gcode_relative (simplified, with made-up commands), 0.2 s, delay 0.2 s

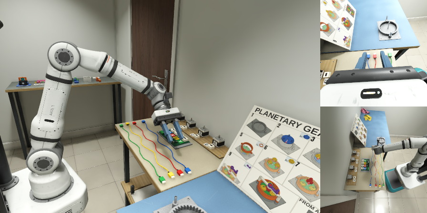R 422 -359 136, -23 -75 -62, -96 29 0, 40. Camera -80 -744 495, 68 64 -35, 70 -72 4

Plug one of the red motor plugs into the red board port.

G91 G1 X0.0 Y0.0 Z-18.9
